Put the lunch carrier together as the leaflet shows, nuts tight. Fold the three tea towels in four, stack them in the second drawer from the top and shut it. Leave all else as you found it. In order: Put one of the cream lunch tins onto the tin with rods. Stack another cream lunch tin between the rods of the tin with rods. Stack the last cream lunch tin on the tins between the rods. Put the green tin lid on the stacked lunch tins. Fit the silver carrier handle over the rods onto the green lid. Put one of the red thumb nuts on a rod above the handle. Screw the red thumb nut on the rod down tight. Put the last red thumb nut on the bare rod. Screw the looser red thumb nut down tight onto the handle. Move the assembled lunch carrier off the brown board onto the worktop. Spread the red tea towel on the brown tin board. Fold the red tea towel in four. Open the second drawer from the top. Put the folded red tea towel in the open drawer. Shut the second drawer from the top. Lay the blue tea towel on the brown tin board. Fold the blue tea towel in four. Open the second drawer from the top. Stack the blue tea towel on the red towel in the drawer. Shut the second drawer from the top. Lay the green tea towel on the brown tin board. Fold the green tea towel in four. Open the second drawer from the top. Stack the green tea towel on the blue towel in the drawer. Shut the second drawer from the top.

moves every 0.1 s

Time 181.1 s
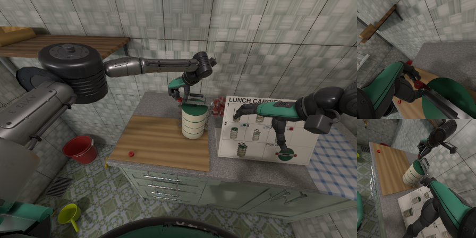C545 R559578319501600500443500582096t515467609i521626610m503627611r487627608l470622587e624522232 L497588380499600503576503435024t514475624i524435625m506436626r490460566l479460559e446528316 E508545

L500500500t502496499i499498500m500499499
Lt502488497i499497499m500498498r500500497l500500498
Lt503481495i499499498m500501497
Li499504498m500504497r500500497l501500497
Lt502489498i499506499m500506498r500500497
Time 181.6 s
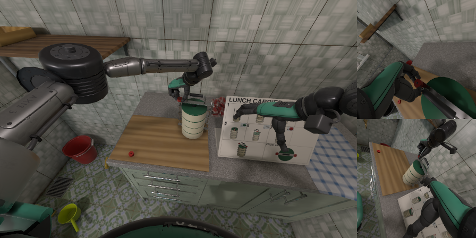C545 R559578319501600501443500582096t515467609i521626610m503627611r487627608l470622587e625522232 L497588380499600503576503435018t514468623i523435625m506436624r490460563l479460557e446528316 E508545

Lt501494499i499505499m500505499l501499498
Lt501493499r500500497l500500498
L500500500500504500500t501491498i500506499m500506499r500500497l500500498
L500500500500510500500t501489498m500506498l500500498e490495500
L500500499500517500500t501489497r500499497l500499498
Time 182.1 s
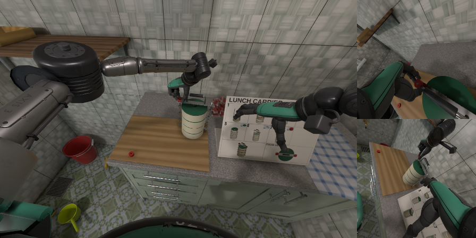C545 R559578319501600500443500582096t515467609i521626610m503627611r487627608l470622587e625522232 L497588380499600503571503430018t515469624i524436625m506437625r490460559l479460554e444527316 E508545

L500500499500524500500i499507498l500499498
L499500499500529500500t501489497l500499498
L500500499500531500500m500507498r500499499e468496496
L500500499500530499500t501487496i499508498m500507497r500499499l500499499
L500500498500530499500
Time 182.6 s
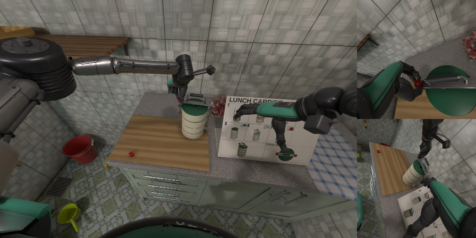C545 R560578319501600500443500582096t515467609i521626610m503627611r487627608l470622587e625522232 L497588380500600503522503402017t515469624i524435625m506437625r490459557l478458551e430525314 E508545

L501500498500530499500t500486496m499508497r500499499e474499494
L501500499500530500500r500499499
L501500499500531500500i498509497
L501500498500531499500
L500500498500530499500e485502495
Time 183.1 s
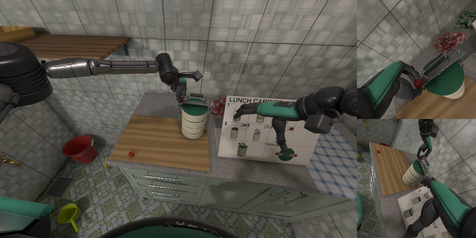C545 R560578319501600501443500582096t515467609i521626610m503627611r487627608l470622587e625522232 L497588380502600502466503406017t514469624i523436625m505437625r490458556l478458551e417526311 E508545

L500500499500530499500
L500500500500530500500
L500500500501530500500
L501500500501527499500
L500500500500522499500
